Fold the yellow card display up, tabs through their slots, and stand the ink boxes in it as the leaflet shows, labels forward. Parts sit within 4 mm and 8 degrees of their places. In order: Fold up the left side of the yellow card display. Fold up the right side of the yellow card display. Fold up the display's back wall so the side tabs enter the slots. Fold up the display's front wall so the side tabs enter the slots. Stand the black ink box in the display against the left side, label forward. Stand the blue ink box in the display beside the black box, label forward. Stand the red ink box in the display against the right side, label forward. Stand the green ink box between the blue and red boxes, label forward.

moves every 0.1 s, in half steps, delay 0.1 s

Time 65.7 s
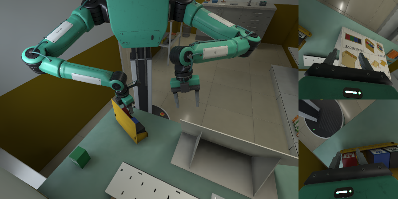C542 R470652395511599508564499423049e374577404 L541613363520594473596475485071e611568422

R504490506
R508484508500500500505
R508470508
R504454506500502500510
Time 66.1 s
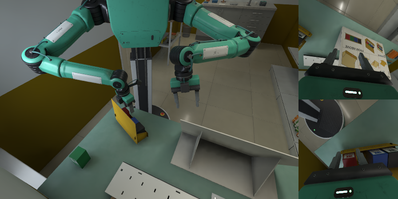C542 R471649396511599509564499423054e374576403 L541613363520594473596475485071e611568422

R502428504500514502500
R500406500500528504507
R491396485500548508500
R476398467499566510508e488446493
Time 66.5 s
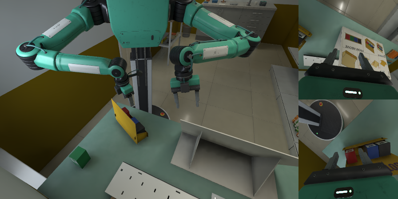C542 R471633396510599507551500414066e373570402 L541613363520594473596475485071e611568422

R457420442497580510500e478452503
R442448421495588510505e467466512 L500498502
R435478410496588508500e471480514
R431496406494586506506
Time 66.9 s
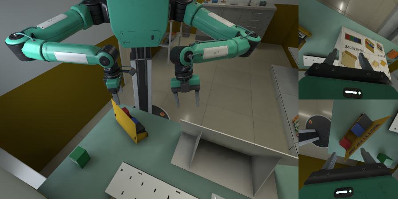C542 R461618382505600500492500400079e368561402 L541613363520594473596475485071e611568423

R431510406492582504500
R431520406492580504505
R433528408492576504500
R435534408490574501500
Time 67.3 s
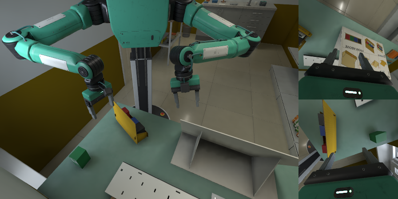C542 R446621361500600494436495423090e363560406 L541613363520594473596475485071e611568423

R435538408488574499500
R435540410486574499500
R437542412486574497500
R439546414484578495500
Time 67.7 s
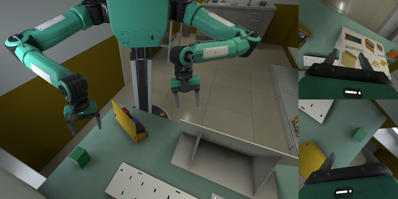C542 R432629340496599487405492470090e363564407 L541613363520594473596475485071e611568423

R444544419482582495500
R450542429482580493500e525522489
R467528452484564493500
R483514477488544495500
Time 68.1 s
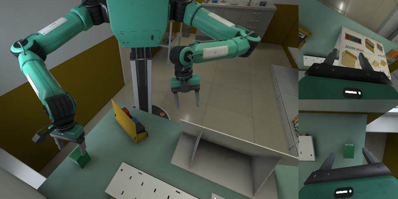C542 R420638324491598481404497529090e366569406 L541613363520594473596475485071e611568423

R494504494492522498500
hold
R502498502
hold
